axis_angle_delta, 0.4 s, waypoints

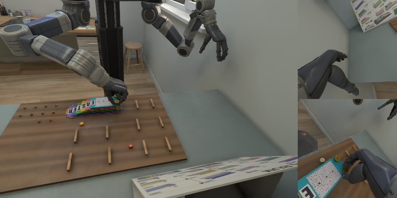R 480 -155 875, 0 0 -100, -14 99 0, 16, tips 15 31 124, 24 61 126, 6 63 126, -10 41 66, -22 39 60. L 495 337 1033, 4 1 -100, -99 -10 -4, 96, tips 15 12 123, 21 -106 124, 4 -106 125, -13 -107 122, -28 -104 102. Base. Camera 1000 -305 1311, -67 41 -62, 47 88 8

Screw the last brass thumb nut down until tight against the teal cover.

right position: 0.0 0.0 0.0; rotation: 0.00 0.01 -1.00 30.6; gripper: 0.0; thumb: 0.2 0.9 -0.3; index: -0.1 -0.6 -0.2; middle: 0.0 -0.5 -0.2; ring: 0.0 0.0 -0.3; little: 0.1 0.0 -0.2
left position: 0.1 0.0 0.0; rotation: -0.30 0.63 -0.72 0.1; thumb: 0.0 0.0 0.0
base: 0.0 0.0 0.0
